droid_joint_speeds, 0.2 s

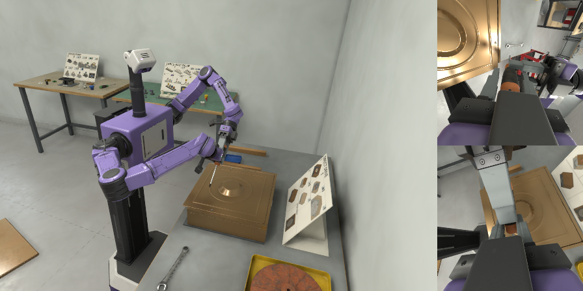R joints 97 45 97 106 -39 -71 -12, 470 -6 296, -1 71 -71, 100 1 0, 28. L joints 148 32 40 108 11 -50 33, 471 21 314, 3 -71 -70, 0 -70 71, 45. Torso joints 740. Base. Camera 900 -983 941, -35 81 -47, 91 42 3

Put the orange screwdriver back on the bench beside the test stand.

[0.00, 0.00, 0.00, 0.00, 0.00, 0.00, 0.00, 1.00, 0.00, -0.01, 0.00, -0.01, 0.00, -0.01, 0.00, 0.36, 0.000, 0.000, 0.000, 0.00]
